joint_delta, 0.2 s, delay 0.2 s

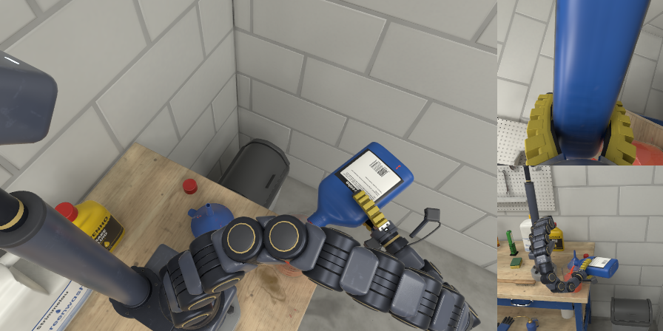R joints 37 22 26 18 31 37 -69, 319 -196 205, 47 88 0, 18 -10 -98, 53. Camera -33 -134 833, 44 25 -86, 49 -87 0

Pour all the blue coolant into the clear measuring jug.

R498499503501497500484490
